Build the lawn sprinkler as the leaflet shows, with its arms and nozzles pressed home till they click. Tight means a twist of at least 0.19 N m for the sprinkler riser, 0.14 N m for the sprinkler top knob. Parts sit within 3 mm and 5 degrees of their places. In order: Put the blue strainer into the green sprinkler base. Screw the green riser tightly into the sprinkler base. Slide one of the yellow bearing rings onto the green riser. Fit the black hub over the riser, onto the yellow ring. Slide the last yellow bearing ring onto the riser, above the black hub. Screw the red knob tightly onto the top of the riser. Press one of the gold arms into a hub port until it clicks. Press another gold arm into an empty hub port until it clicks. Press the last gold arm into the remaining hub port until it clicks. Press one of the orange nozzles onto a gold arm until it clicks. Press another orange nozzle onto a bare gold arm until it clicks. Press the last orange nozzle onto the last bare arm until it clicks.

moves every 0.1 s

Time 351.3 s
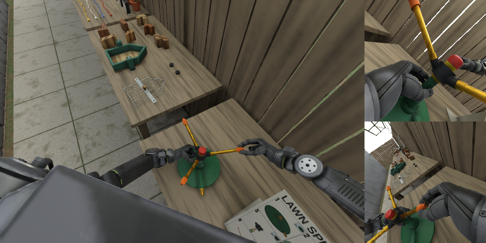C556 R556642310410544503517528594011t512527604i520550606m506551605r492534553l482533548e618588224 L519669312586504449449501414015t513475604i520447605m505447605r491464547l482465543e435624268

R500499499m499495498r500500498l501500498
R501498499r500500498
R502498499t502512496r500500498l500500498
Rt502513496i499493497r500500498l500500498
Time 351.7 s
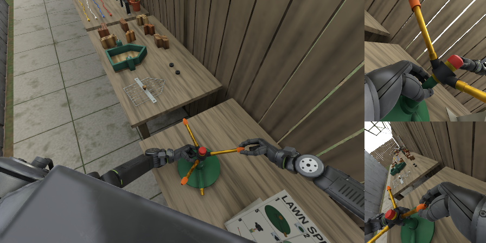C556 R556642310410544503517529594011t512527604i520550606m505551605r492533551l483533546e619588224 L519669312586504449449501414015t513475604i520447605m505447605r491464547l482465543e435624268

Rt502514496i498492497m500495498r500500498
Rt502515495m500494497r500500498l500501498
Ri498491497r500501498
hold
Rt502515495l500501499
hold
Rt502512496i499493497m500495498r500501499 Lt502486496i498510497m500507498
Rt501504499i499498499m500498499r500501500 L499499500500501500500t501495499i499503499m500502499
R500499499t500499500i500501500m500501500r500500501l500499501 Lt500501500i500499500m500499500
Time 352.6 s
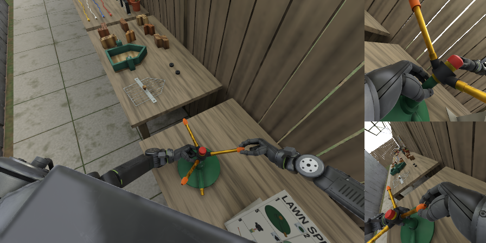C556 R556642310410544503517529594011t512527605i521550605m505551605r492535548l482535543e619588223 L519669312586504449449501414016t513476604i520447606m506446606r491464547l482465543e435624268

R499499499499501500500t500499500i500501500r500499501 Lt500501500i500499500m500499500e503502497
R500499500t500498500i500502500m500502500r500499500 L498500500500499500500t500501500i500498500m500498500
R505496499t500498500i500502500m500503500 L492500503t500502500i500498500m500498500
R511493499500500499500t500495500i500507500m500506500r500500501 L483499508500500500500t500505500i500494500m500494500r500501501l500500501
